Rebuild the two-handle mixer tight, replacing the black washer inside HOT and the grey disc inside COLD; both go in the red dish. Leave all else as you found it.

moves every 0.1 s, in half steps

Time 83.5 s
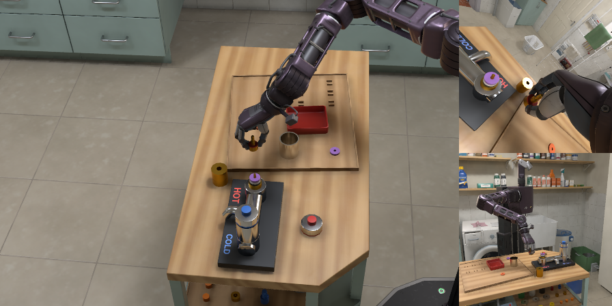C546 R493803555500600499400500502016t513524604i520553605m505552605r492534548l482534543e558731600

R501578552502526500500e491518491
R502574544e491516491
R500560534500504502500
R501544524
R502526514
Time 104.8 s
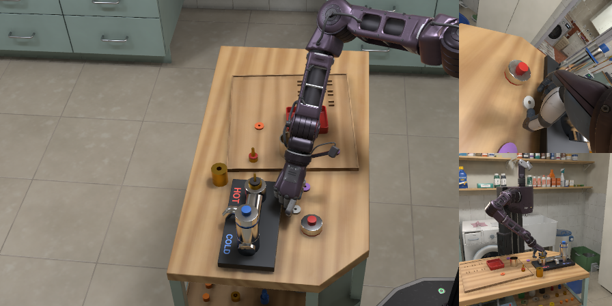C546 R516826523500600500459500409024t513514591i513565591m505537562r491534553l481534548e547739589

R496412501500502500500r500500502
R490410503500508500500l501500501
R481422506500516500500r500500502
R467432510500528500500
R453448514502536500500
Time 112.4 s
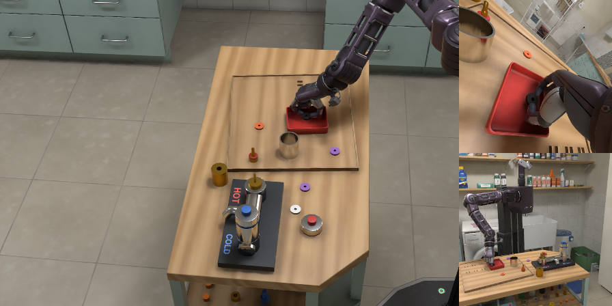C546 R530828603500600500407500536011t514522591i515554592m505538553r492535548l482534543e589731615

hold
hold
hold
R500500498
Rt500504498i500495498r500501500l500501500
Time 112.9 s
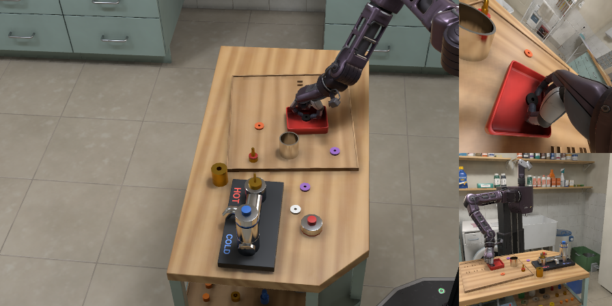C546 R530828603500600500407500536011t514522591i515554592m505538553r492535548l482534543e588731615

Rt500501499i500498499
Rt500499500i500501500r500499500l500499500
Rt499496500i500503500r500499500l500499500
Rt499494501i500506500
Rt499492501i499510500m500498503r500500503l500499503
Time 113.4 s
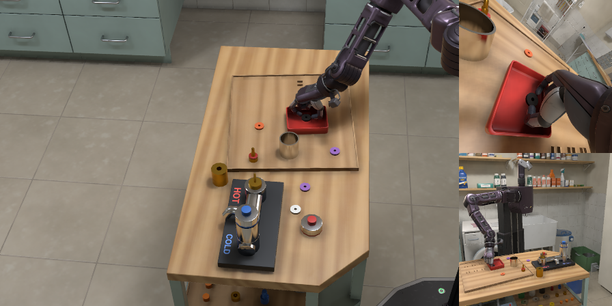C546 R530828603500600500407500536015t514519591i515557592m505538553r492534548l482534543e588731615

Rt500495500m500499504
Rt500497499m500499508r499501505l501499505
Rm500500505r500500505
Rm500500505
R500496498l500500501
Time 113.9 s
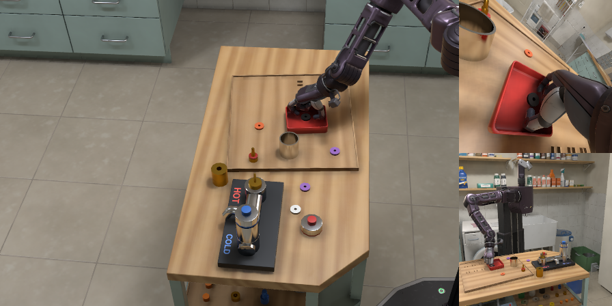C546 R530828603500600500407500536024t514514591i514565592m505536561r492534554l482532548e588731615

R500480498r500500501l500500501
R499464496l500500501
R489454495500496500500r500500501e519478506
R477454495500492500500l500500501
R457468495500490500500
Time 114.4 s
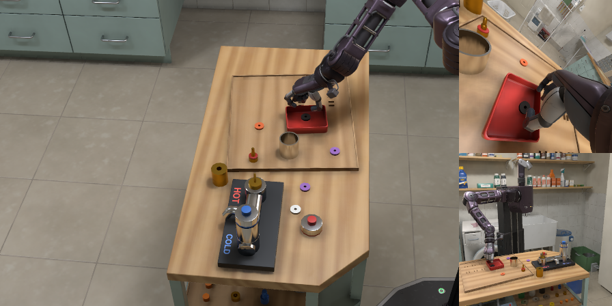C546 R527819602500600500406500533024t514514591i514565592m505536562r492534555l482532550e592727616

R441486493500490500500
R422498490500488500500
R410502487500486500500
R407502486500486500500
R416502489500488500500
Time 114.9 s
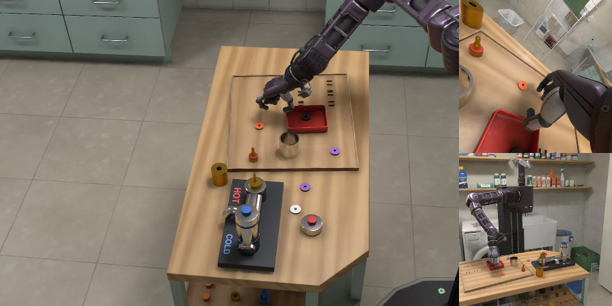C546 R507819600501600499403501522024t514514591i514565592m505536562r492534555l482532550e578729612

R430506491502490502500
R447514493502492502500
R469522494500492500500
R485526496500494500500
R496518499
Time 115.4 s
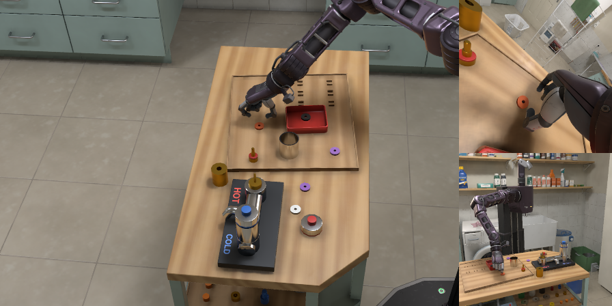C546 R497824599500600500401500516024t514514591i514565592m505536562r492534555l482532550e568733607

hold
hold
hold
R503500492500512500500
R504504485500522500500
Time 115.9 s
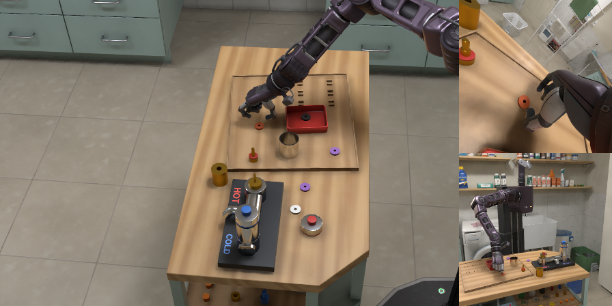C546 R497825599500600500402500520024t514514591i514565592m505536562r492534555l482532550e567733606

R504514485500522500500
R503522492500516500500
R501526496
R502522498500504500500
R502512498
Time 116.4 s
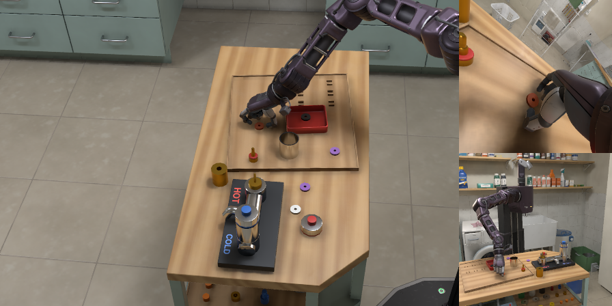C546 R498830597500600499405501530024t514514591i514565592m505536562r492534555l482532550e564736604

R502504498
hold
hold
Rt500505500i500495500
hold
Ri500495500
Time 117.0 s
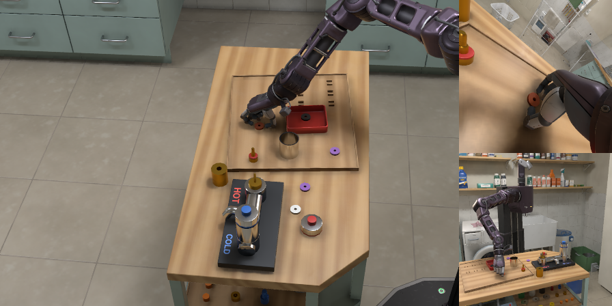C546 R498830597500600500405500530018t514517591i514561592m505536562r492534555l482532550e564736604

Ri500495500
Ri500495500
Rt500497500i501495500
Rt500496500i501495500
Ri501495500
